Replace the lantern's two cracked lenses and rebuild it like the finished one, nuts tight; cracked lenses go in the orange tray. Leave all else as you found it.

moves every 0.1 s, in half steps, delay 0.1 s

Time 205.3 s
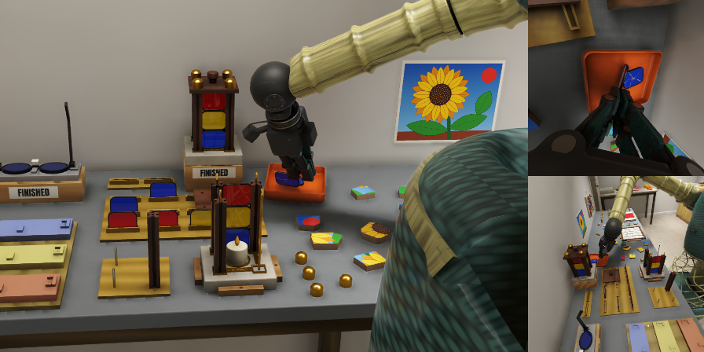C523 R522641589526586543528451582003e609540528

R500508500
R500508500
R500498500
R500498500
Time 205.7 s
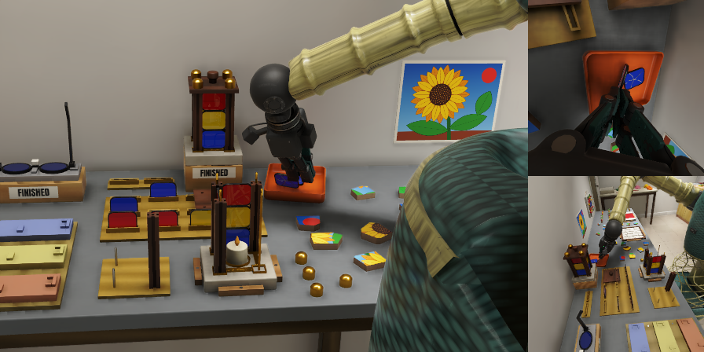C523 R522642589526586543528450582003e609541528

hold
hold
hold
hold
R500500500500500500534
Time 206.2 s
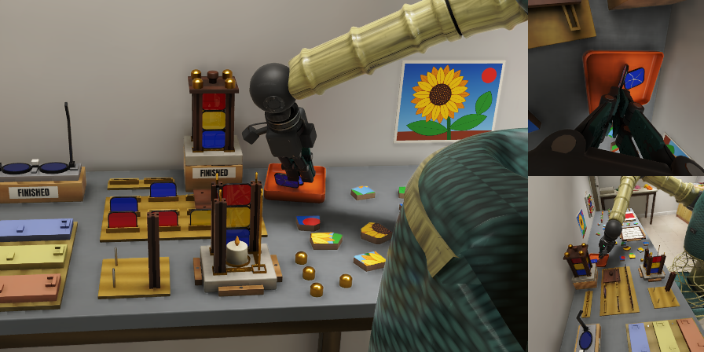C523 R522642589526586543528450582003e609541528

hold
hold
hold
hold
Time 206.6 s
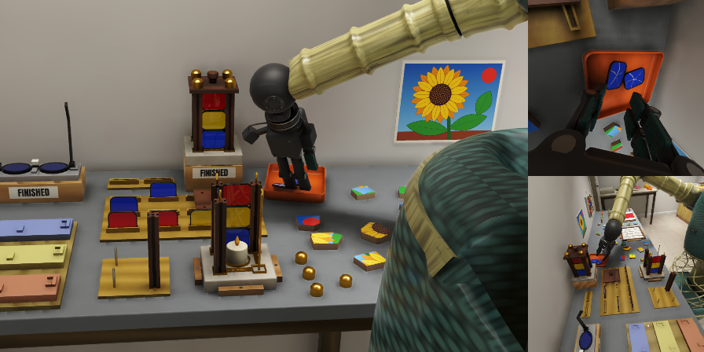C523 R522642589526586543528451582040e609541528

hold
R501490498
R501466498
R500438500
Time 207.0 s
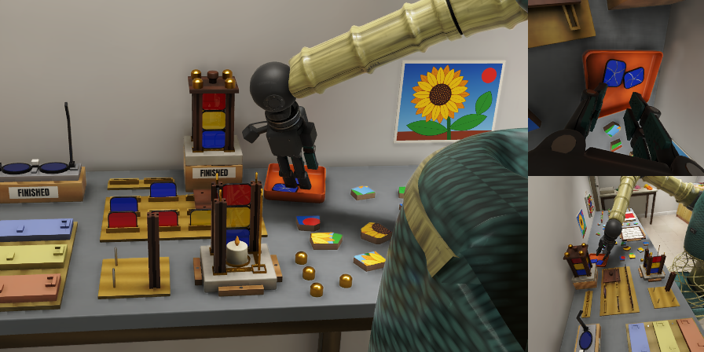C523 R522641589526586543528451582040e609540528

R498414499
R496402500497498501477
R494396499494494504500
R487398498488488505500
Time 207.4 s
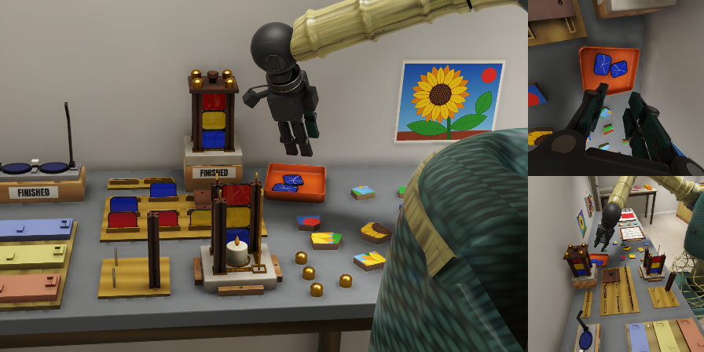C523 R522622588525587542527452583028e612533525

R476398495482484505500
R461406492480484504500
R444416490481482502500
R428432487481482502500
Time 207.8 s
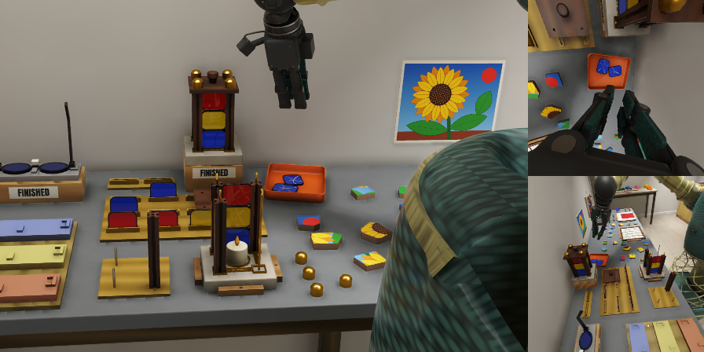C523 R515600587518593533519464591017e615528522

R411454481481482502500
R401478480481482502500
R399500479481482502500
R397514478481482502500
